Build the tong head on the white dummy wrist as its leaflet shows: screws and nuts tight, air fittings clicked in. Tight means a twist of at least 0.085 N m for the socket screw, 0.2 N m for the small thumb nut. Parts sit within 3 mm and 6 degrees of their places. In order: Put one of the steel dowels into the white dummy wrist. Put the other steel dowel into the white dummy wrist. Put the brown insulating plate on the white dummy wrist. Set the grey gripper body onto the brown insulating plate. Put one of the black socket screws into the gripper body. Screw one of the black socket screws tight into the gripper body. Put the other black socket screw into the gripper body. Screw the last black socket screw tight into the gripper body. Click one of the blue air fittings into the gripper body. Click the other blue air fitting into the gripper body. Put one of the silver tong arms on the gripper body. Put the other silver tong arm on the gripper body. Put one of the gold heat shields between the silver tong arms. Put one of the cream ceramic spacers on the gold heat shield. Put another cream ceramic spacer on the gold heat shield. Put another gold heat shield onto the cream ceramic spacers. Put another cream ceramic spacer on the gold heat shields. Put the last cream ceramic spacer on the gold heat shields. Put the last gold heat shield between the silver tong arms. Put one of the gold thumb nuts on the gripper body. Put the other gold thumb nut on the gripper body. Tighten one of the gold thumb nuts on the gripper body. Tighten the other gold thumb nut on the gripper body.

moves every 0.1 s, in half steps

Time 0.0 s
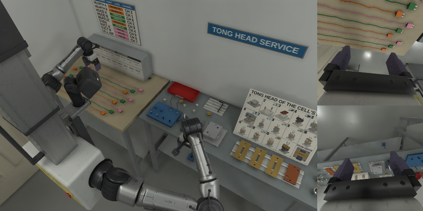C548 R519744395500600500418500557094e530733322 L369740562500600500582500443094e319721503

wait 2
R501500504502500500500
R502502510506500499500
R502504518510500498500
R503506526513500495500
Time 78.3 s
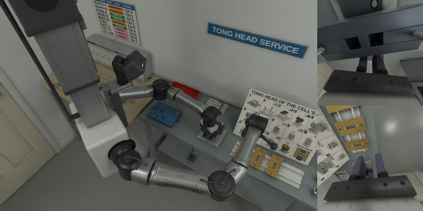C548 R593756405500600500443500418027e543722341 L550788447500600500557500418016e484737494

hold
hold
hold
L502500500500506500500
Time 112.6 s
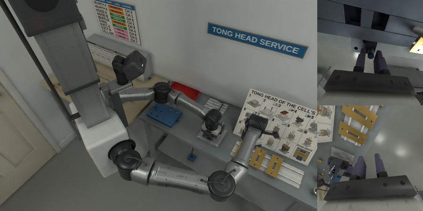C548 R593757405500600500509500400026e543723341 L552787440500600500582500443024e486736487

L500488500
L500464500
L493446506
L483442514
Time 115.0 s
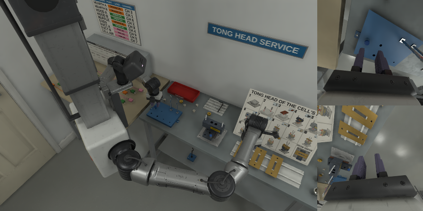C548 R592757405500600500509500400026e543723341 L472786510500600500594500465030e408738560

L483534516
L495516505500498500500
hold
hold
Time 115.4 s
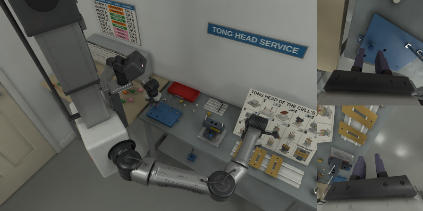C548 R593757405500600500509500400026e543723341 L470791512500600500594500466030e404739560

hold
L502518500
L500536500
L500542500
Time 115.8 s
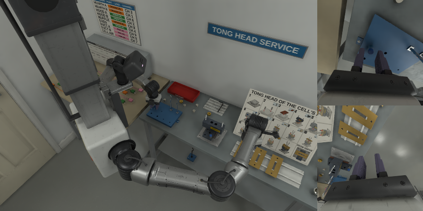C548 R593757405500600500509500400026e543723341 L470795512500600500594500466030e404741560

L500532500
L500516500
L500506500
hold
L500500500500500500470
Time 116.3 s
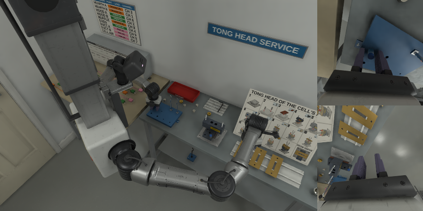C548 R593757405500600500509500400026e543723341 L470799512500600500594500466030e404743559

hold
hold
hold
hold
hold
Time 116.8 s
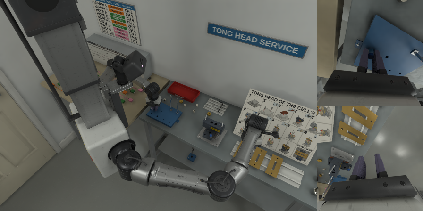C548 R593757405500600500509500400026e543723341 L470799512500600500594500466014e404743559

hold
hold
L500498500
L500484500
L500466500
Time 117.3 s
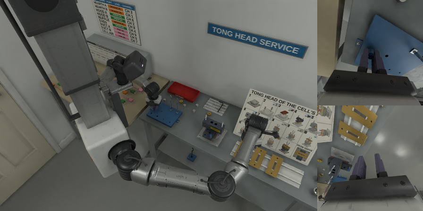C548 R593757405500600500509500400026e543723341 L470797512500600500594500466013e404742560

L502460498
L503466497e507482503
L503480497e505484503
hold
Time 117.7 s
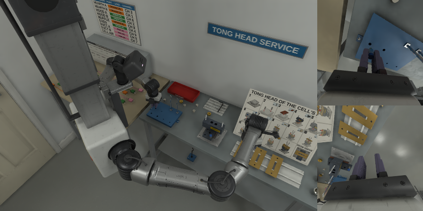C548 R593757405500600500509500400026e543722341 L470791512500600500594500466013e405739560

hold
hold
L514482487500502500500
L531464473500504500500
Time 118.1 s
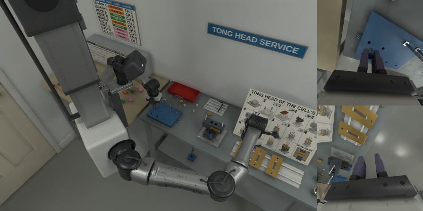C548 R592757405500600500509500400026e543722341 L471790511500600500594500466013e406738560

R502498500 L554450454500506500500
L569448440498506500500
L579450428500508500500
L582458425500508500500
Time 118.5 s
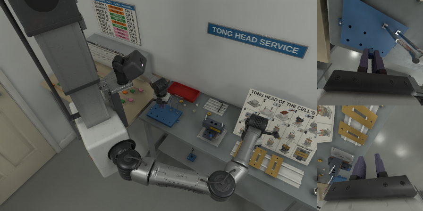C548 R593757405500600500509500400026e543722341 L484779500500600500592500462013e425737556

L586466422500508500500
L586472422500508500500
L588476422500510498500
L588482422500510498500
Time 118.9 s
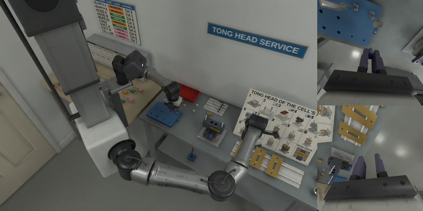C548 R593757405500600500509500400026e543722341 L504773482500600500589500455013e448735545

L588486422500510498500
L588492422500510500500
L588498422500510500500
L589504420500510498500
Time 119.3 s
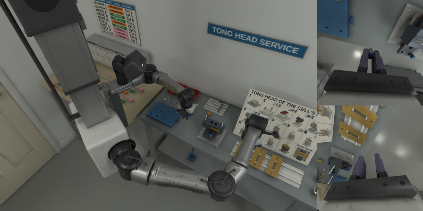C548 R593757405500600500509500400026e543722341 L520771468499600500586501450013e466734528

L589510420500508498500
L588518422500508498500
L581528430500508498500
L573538437500506498500
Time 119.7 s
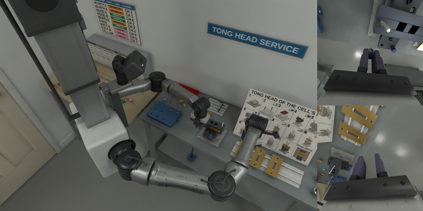C548 R593757405500600500509500400026e543722341 L538774451499600500583501445013e479733508

L550542457500504498500
L529540475
L513526493
hold
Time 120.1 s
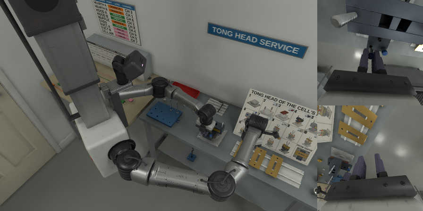C548 R593757405500600500509500400026e543722341 L545782445500600500582500443013e483736498

hold
hold
L500514500
L500528500
L500532500
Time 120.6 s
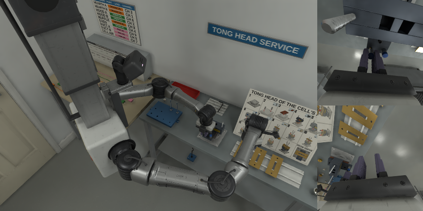C548 R593757405500600500509500400026e543722341 L545783445500600500582500443013e483737498

L500524500
hold
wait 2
L500502502
L500498502
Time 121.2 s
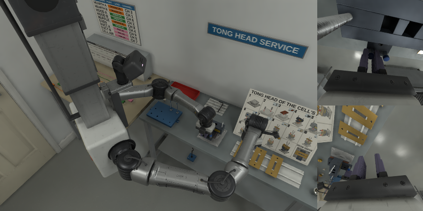C548 R593757405500600500509500400026e543722341 L545787445500600500582500443013e483739498

hold
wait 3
L500498502500500500515
L500498502500500500511
hold
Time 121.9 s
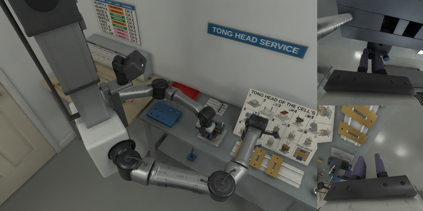C548 R593757405500600500509500400026e543722341 L545787445500600500582500443013e483738498

hold
hold
L500500498
hold
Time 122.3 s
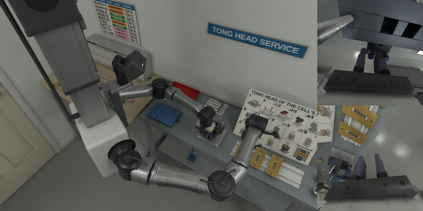C548 R593757405500600500509500400026e543722341 L545786445500600500582500443024e483738498

hold
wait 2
R498488502
R495468505500502500500
R484448520500506500500 L500488500
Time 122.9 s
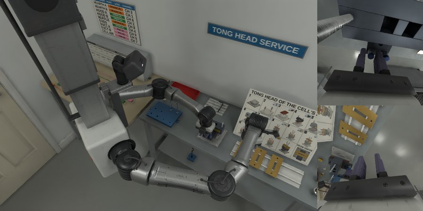C548 R592754405500600500508500400026e543721341 L545786445500600500582500443024e483738498

R468438540500508500500 L502468500
R451440559500510500500 L497450505
R438448573500512500500e505468532 L486444511500498500500
R433464578500514500500e506468538 L469446525500496500510
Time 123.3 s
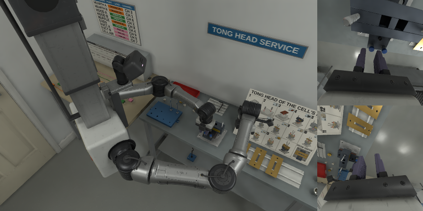C548 R585743414500600500502500400026e544716347 L545779445500600500582500443024e483734500

R429474581500514500500e505470542 L445450540500492500500
R428480583500516502500e504464546 L428454554500490500500
R428486583500518502500e503468551 L419462562500488502500
R428488583500518500500e504478558 L415464563500488502500
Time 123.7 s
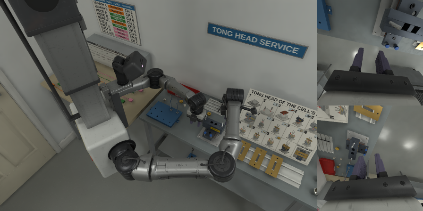C548 R568737432500600500490500401026e545709356 L531768456501600500586500449034e476731516

R428494583500518500500 L415470563500486502500
R426498585500518500500 L414472565500484502500
R428500585500518502500 L414476565500484502500
R428502585500518502500 L414474565500484500500e430466576
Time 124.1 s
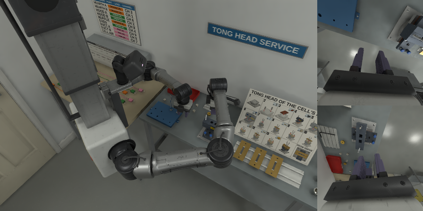C548 R555737447501600500478500402026e546707370 L516763467500600500590500457034e464729532

R428504583500520500500 L414476565498482500500e424460574
R428508583500520500500 L412478566498482502500
R428510583502518500500 L412480566498482502500
R430516583500518500500 L412482566500484502500
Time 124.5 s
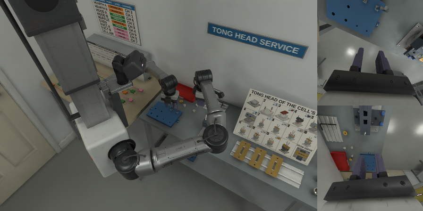C548 R539738467500600500464500407026e543706386 L496757482501600500595499470034e447723547

R428516583500518500500 L412482566500484502500
R428520583500516500500 L412484566500484502500
R429526581502516500500 L412486566500484502500
R431534578500514500500 L412490566500486500500
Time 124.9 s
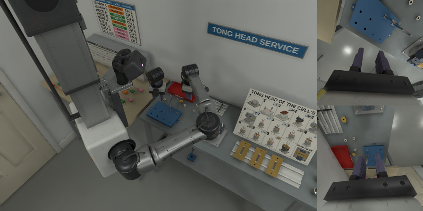C548 R524742484500600500453500412026e538707404 L478754495500600500598500480034e426722557

R434542575500514502500 L412494566500486500500
R439552570500512502500 L416498565500488502500e374492525
R451562558502510500500 L421506560500490502500
R466562540502508500500 L437514548500492500500
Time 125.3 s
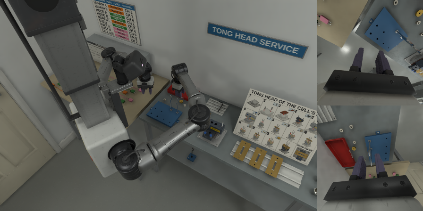C548 R512753498500600500445500416026e530712418 L460753509500600500599500489034e400721562

R482554520500506500500 L460522531500494500500
R495534507 L481522514
R500516500
hold
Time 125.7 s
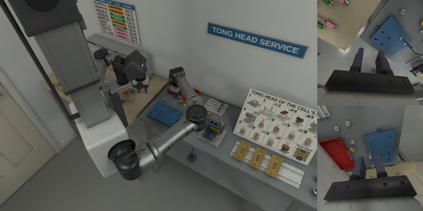C548 R509761501500600500443500418026e529716421 L455757513500600500600500491034e390722562

R500500500 L500500500
hold
R500510500
R500526502
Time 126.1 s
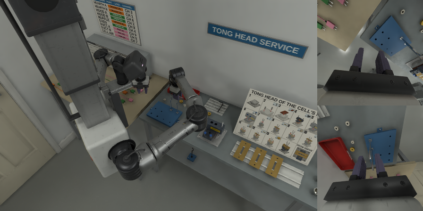C548 R509762501500600500443500418026e529717421 L455757513500600500600500491034e390722562

R498544502500498500500
R498554500
R500554498
R500546500
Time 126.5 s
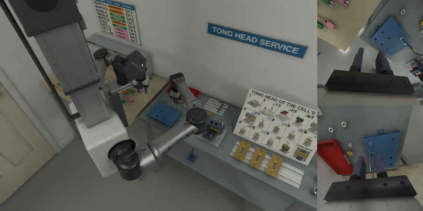C548 R509771501500600500444500417026e529722422 L454757513500600500600500491034e390722562

R500530500
R500514500
hold
hold
R500500500500500500474
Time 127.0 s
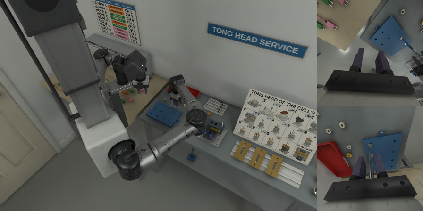C548 R509775501500600500444500417026e528724422 L455757513500600500600500491034e390722562

hold
hold
hold
hold
hold
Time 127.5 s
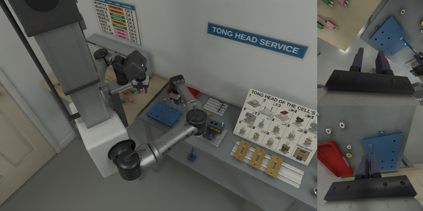C548 R509775501500600500444500417006e528724422 L455757513500600500600500491034e390722562

hold
hold
R500488500
R500466500
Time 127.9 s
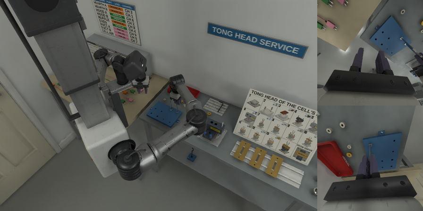C548 R509774501500600500444500417005e528724422 L454757513500600500600500491034e390722562

R502452502
R508454500
R510466498
R506484499
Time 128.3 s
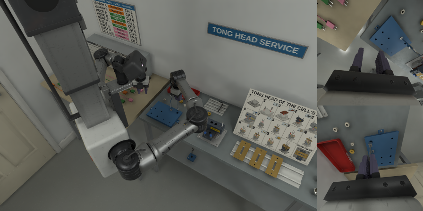C548 R510765501500600500444500417005e529719421 L455757513500600500600500491034e390722562

hold
hold
hold
R520484496
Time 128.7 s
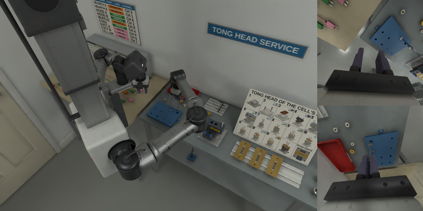C548 R511765501500600500444500417005e529719421 L455757513500600500600500491034e390722562

R541470489
R567456480
R584456472
R594454462
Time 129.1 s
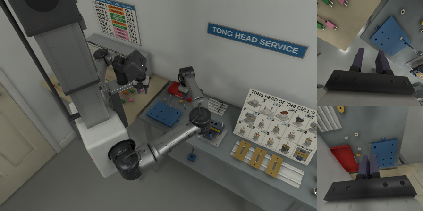C548 R525757496500600500444500417005e532715416 L455757513500600500600500491034e390722562

R594456453
R590460444
R589462436
R585466429
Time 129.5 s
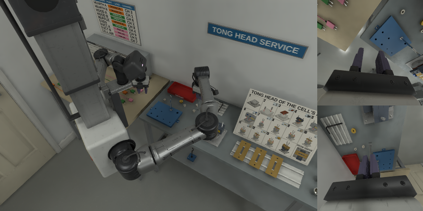C548 R543749484500600500444500417005e538711405 L455757513500600500600500491034e390722562

R578470424
R572472417
R568476414
R557486412
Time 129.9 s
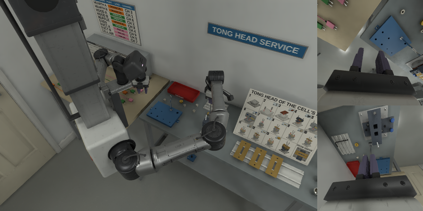C548 R557744469500600500444500417005e543708390 L455757513500600500600500491034e390722562

R546496417
R530510438
R516518462
R506516482
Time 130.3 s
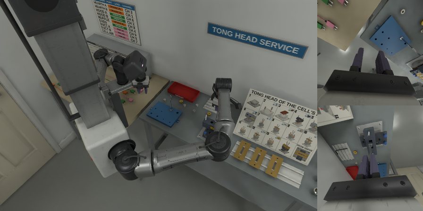C548 R564745456500600500444500417005e545710377 L455757513500600500600500491034e390722562

hold
hold
hold
R500512502500500498500
R500526502
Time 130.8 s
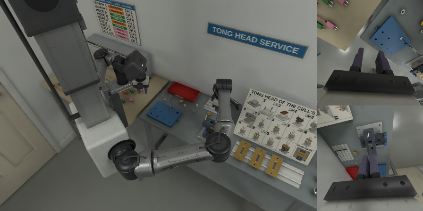C548 R564746455500600500444500417005e545710377 L455757513500600500600500491034e390722562

R498532500
R500526500
R500522500
R500516500
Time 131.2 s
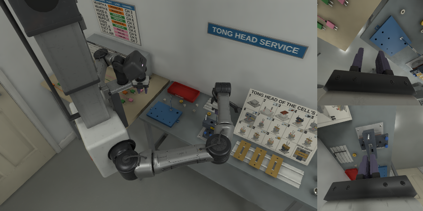C548 R564752456501600500444500417005e546713376 L455757513500600500600500491034e390722562

R500508500
hold
hold
R500504500500500500514
hold
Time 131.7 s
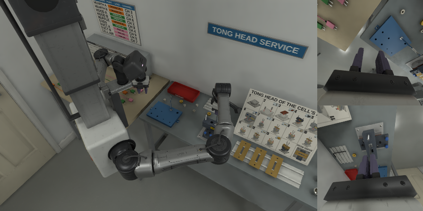C548 R564753456500600500444500417005e546714376 L455757513500600500600500491034e390722562

hold
hold
hold
R500500500
R500496500
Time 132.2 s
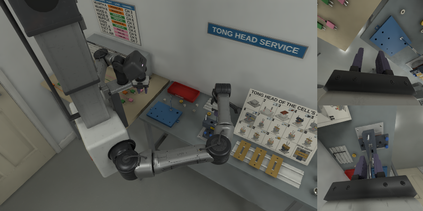C548 R564753456500600500444500417019e546714376 L455757513500600500600500491034e390722562

R500478500
R500454500
R500436500
R498432502
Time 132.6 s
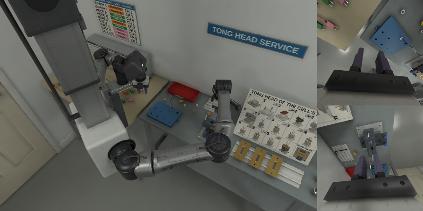C548 R564745456500600500444500417019e545710377 L455757513500600500600500491034e390722562

R488442511
R472458524500500500507
R448478544
R427494559
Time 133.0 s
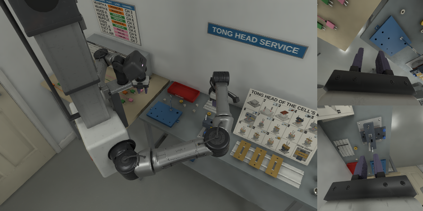C548 R560736459500600500444500417019e544705381 L455757513500600500600500491034e390722562

R413508570
R411514570
R411520572
R413524570
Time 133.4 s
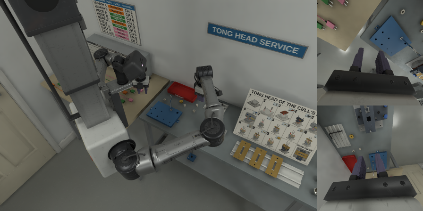C548 R543738473501600500444500417026e541705394 L455757513500600500600500491034e390722562

R415526569
R415528569500502500500
R415530569
R415534569
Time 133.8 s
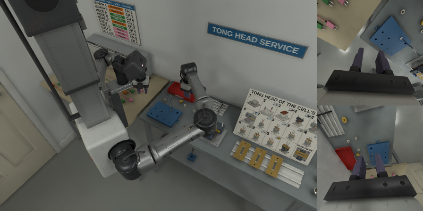C548 R523744489501600499443500418026e535707409 L455757513500600500600500491034e390722562

R417536569
R418542567
R423546561
R432548553502500502500
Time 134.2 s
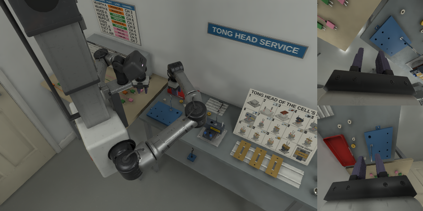C548 R506753502501600499443500418026e526711424 L455757513500600500600500491034e390722562

R453546537
R474540522
R491522508
R497508503
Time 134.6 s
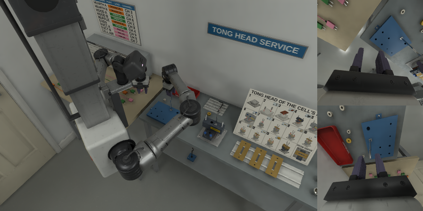C548 R499760508500600500443500418026e522716429 L455757513500600500600500491034e390722562

R500500500
hold
R500502500
R500518500
R500536500500498500500
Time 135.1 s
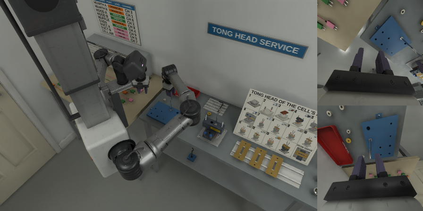C548 R499762508500600500443500418026e522716429 L455757513500600500600500491034e390722562

R500550500
R500556500
R500550500
R500540500
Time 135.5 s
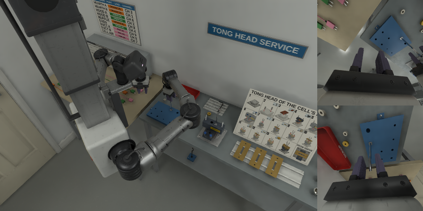C548 R499772508500600500444500417026e522722430 L455757513500600500600500491034e390722562

R500520500
R500508500
hold
R500500500500500500474
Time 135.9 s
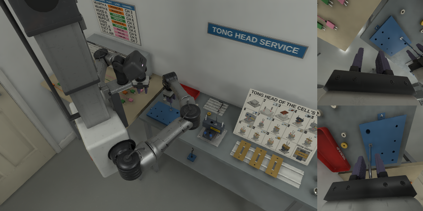C548 R499775508500600500444500417026e522724430 L455757513500600500600500491034e390722562

hold
hold
hold
hold
